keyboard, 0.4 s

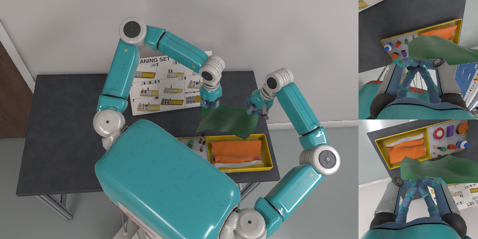R 366 994 601, -14 99 1, -60 -9 79, 1, tips 0 -8 119, 8 0 119, 0 7 119, -7 0 118. L 198 994 625, 13 99 -3, 79 -9 60, 3, tips 0 9 120, 9 0 120, 0 -7 119, -6 0 119. Base. Camera 2167, 7 87 48, 100 -8 0

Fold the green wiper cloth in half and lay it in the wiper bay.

R> x1 L> x3 B 0 0 -0.2
